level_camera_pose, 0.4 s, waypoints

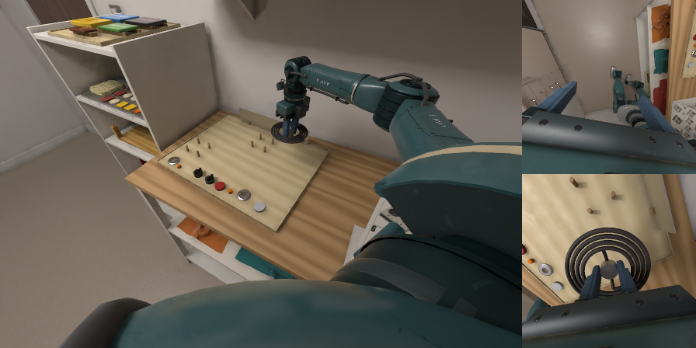R 102 411 611, -1 100 0, 77 1 64, 29. L -413 70 0, 0 100 0, 83 0 56, 110. Base. Head -34 46. Camera 564, 0 72 70, 100 0 0
R525603403499600500577501564029 L397517250500600500583500556110 B500500500 E500500

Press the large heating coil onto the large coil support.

R525603403499600500576500564019 L396518250500600500583500556110 B461483463
